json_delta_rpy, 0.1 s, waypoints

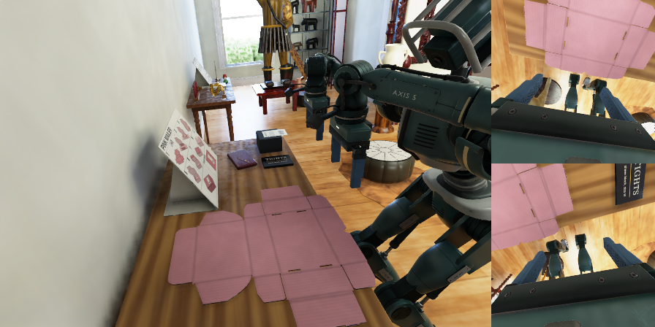R 400 -116 1010, 0 0 -100, 0 -100 0, 110. L 424 213 1042, 0 0 -100, 0 -100 0, 110. Base. Camera 668 768 1379, -2 -88 -47, -99 7 -8

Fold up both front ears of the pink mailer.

{"right": {"position": {"x": 0.0, "y": -0.2, "z": 0.0}}, "left": {"position": {"x": 0.0, "y": -0.2, "z": 0.1}}, "base": {"forward": 0.9, "left": 9.2, "turn_left": 0.2}}
